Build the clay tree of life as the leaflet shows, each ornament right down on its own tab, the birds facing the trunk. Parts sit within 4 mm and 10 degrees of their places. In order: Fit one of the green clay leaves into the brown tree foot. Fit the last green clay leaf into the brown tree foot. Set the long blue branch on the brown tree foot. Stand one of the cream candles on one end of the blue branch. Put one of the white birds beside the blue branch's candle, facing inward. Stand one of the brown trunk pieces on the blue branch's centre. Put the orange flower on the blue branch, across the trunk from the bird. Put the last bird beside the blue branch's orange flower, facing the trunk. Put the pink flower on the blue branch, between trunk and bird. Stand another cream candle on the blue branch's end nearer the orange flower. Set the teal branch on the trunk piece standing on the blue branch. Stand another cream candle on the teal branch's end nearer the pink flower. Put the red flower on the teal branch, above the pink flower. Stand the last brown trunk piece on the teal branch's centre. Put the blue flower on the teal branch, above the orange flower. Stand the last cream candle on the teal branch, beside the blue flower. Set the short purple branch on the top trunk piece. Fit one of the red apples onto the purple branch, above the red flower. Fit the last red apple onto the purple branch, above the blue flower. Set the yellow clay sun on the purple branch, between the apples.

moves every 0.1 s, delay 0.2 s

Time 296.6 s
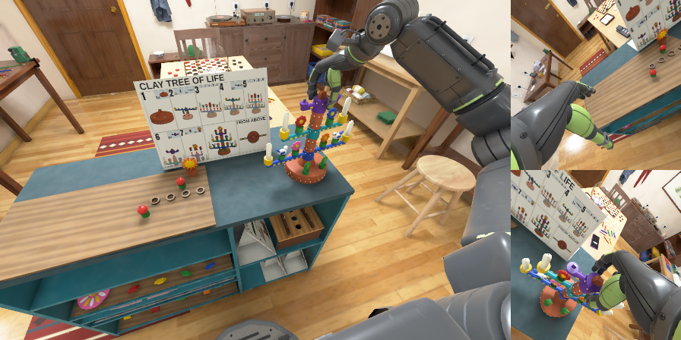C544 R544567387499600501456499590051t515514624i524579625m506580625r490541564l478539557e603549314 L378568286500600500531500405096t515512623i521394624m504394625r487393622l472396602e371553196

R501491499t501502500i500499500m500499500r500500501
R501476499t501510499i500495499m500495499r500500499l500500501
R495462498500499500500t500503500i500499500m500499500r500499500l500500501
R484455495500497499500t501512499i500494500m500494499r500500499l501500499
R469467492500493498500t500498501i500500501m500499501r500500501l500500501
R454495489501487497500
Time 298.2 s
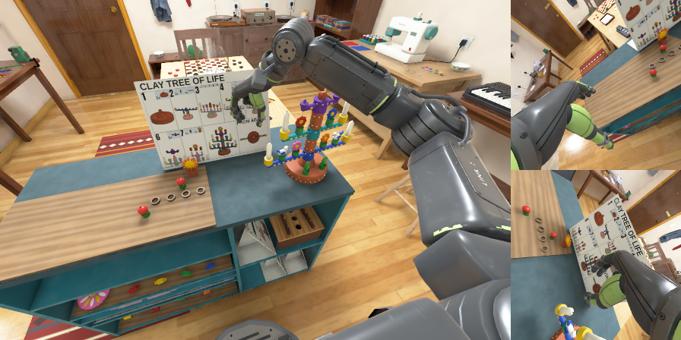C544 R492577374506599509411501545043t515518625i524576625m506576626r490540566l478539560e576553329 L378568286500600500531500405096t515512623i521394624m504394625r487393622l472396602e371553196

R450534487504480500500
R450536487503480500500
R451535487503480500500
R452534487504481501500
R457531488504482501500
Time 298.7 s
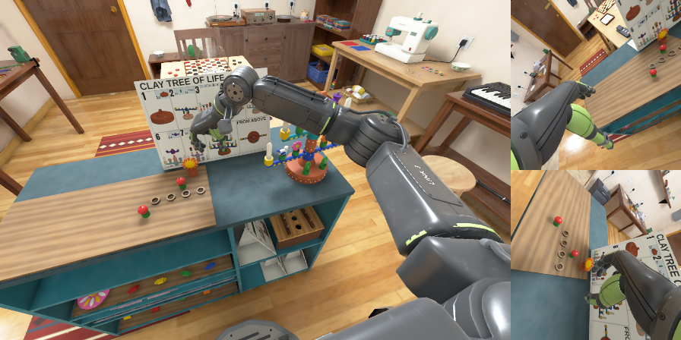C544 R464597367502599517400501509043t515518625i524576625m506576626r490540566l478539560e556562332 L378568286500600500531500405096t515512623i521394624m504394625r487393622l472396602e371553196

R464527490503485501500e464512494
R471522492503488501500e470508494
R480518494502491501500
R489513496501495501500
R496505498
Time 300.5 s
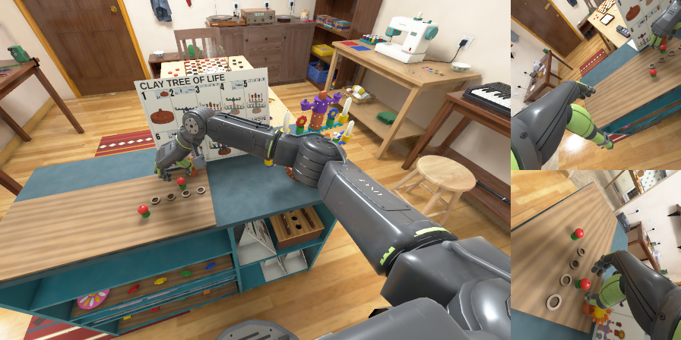C544 R438617360494597523403500474043t515518625i524576625m506576626r490540566l478539560e532571329 L379568286500600500531500405096t515512623i521394624m504394625r487393622l472396602e372553196

R502520500
R501511500
hold
hold
hold
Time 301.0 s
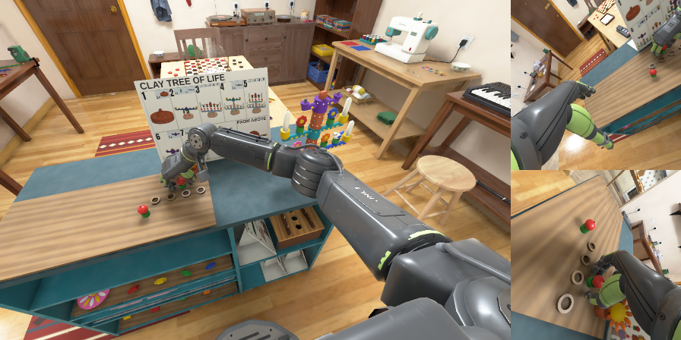C544 R438628360493597523403499474039t515520625i524573625m506574626r490540566l478539560e532577327 L379568286500600500531500405096t515512623i521394624m504394625r487393622l472396602e372553196

hold
Rt500506500i500495500m500494500
hold
Rt500506500i500495500m500494500
Rt500506500i500495500m500494500
Rt500506500i500495500m500494500
Rt500505500i500494500m500494500
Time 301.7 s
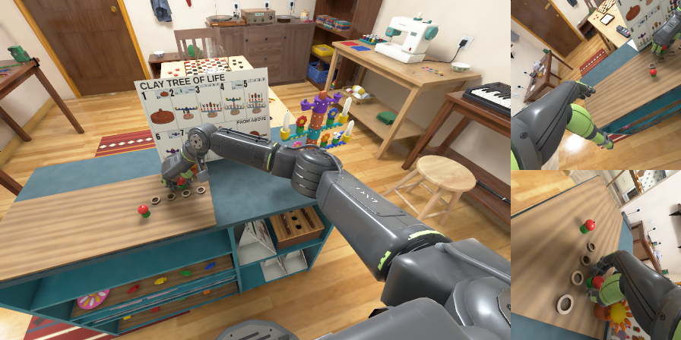C544 R438628360493597523403499474029t515525625i523570625m506568626r490540566l478539560e532577327 L379568286500600500531500405096t515512623i521394624m504394625r487393622l472396602e372553196

Rt500506500i500494500m500494500
Rt499501499i500494499m500499499
Ri500493500
Ri500496500
Rt501510498i500498499m500494498r500500499l501500499
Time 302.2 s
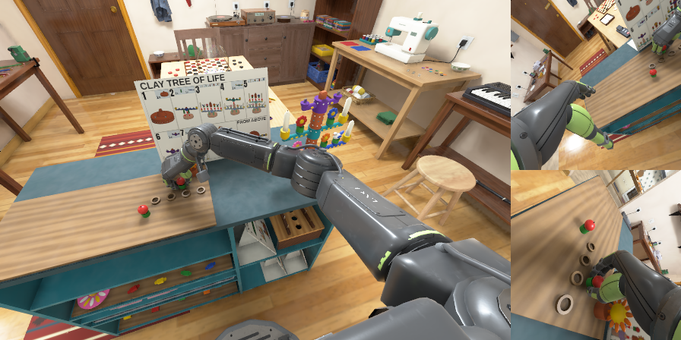C544 R438628361493597523403499474018t516530625i524563626m506563627r490540566l478539560e532577327 L379568286500600500531500405096t515512623i521394624m504394625r487393622l472396602e372553196

Rt502516496i499496498m500492498r500500497l501500497
Rt502520494i499493497m500490497
Rr500500497l501500497
Rt501517495r500500497l501500498
Rm499490496l500500498
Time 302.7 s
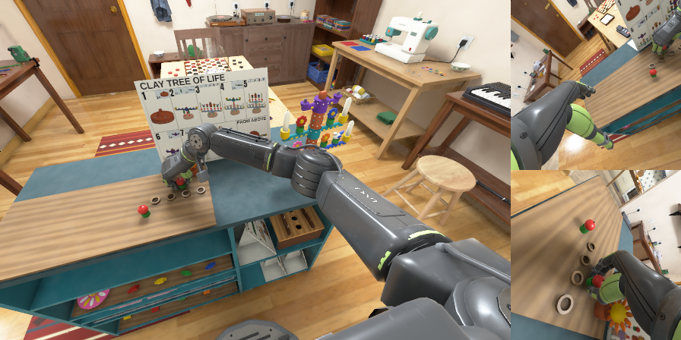C544 R438628361493597523403499474015t515532624i524562626m506562626r490540564l479539557e532577327 L379568286500600500531500405096t515512623i521394624m504394625r487393622l472396602e372553196

R502500499r500500497l500500498
hold
Rt502517495r500500497l500501498
R503491499500500499500
R505474499498501498500
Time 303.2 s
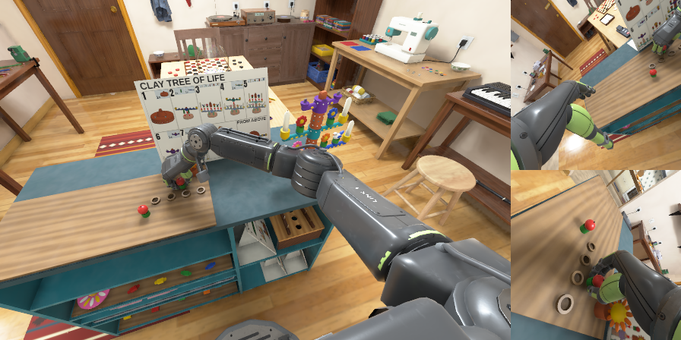C544 R438628360493597524403499474015t515532624i524562625m506562626r490540560l479540554e532577327 L379568286500600500531500405096t515512623i521394624m504394625r487393622l472396602e372553196

R511459499494504497500t501514496m500492497r500501498l500501498
R520455498488508493500t500512496i499494498m500493497e505471507
R529456498484511491500t500513496e508470507
R534458499482513491500t500515496i498493498m500492497r499502499e510473506
R537461498481513491500t501517495m500491497
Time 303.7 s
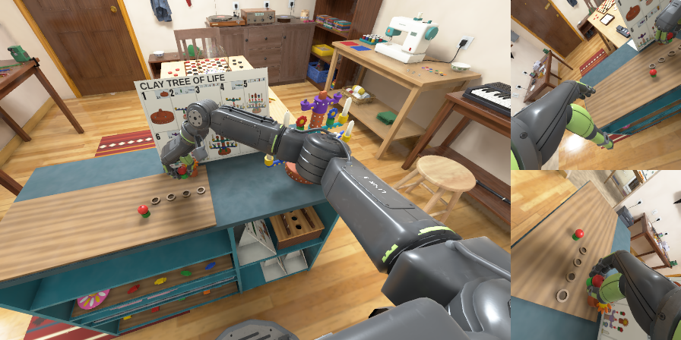C544 R445612360502599512402504482015t516532625i524562625m506561626r491541557l478541551e534569329 L379568286500600500531500405096t515512623i521394624m504394625r487393622l472396602e372553196

R538462498481512492500i498492497m500491496
R538464498481512493500
R539464498480513494500
R540465498480513495500
R540465498480512496500
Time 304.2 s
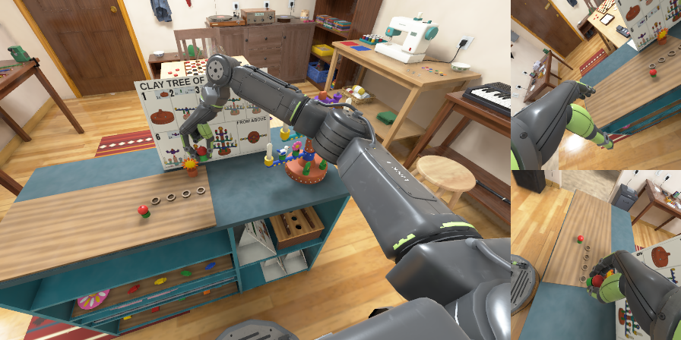C544 R467590358516594471402518503015t516532625i523562625m506561626r490543556l478541551e544557332 L379568286500600500531500405096t515512623i521394624m504394625r487393622l472396602e372553196

R540465498480512496500
R541464498479512497500e519487500 Le500501500
R541465497479512498500
R541466497480512499500
R539468497481511500500
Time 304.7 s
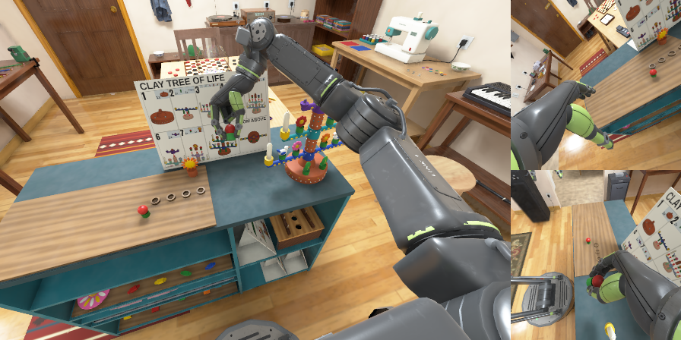C544 R486572356512578439405527516015t516532625i523562625m506561626r490543556l478541551e552552333 L379568286500600500531500405096t515512623i521394624m504394625r487393622l472396602e372553196

R536470498482510501500
R532474498484509501500
R526479498487507501500
R517486498492505501500t499512497i499494499m500494498
R508494498
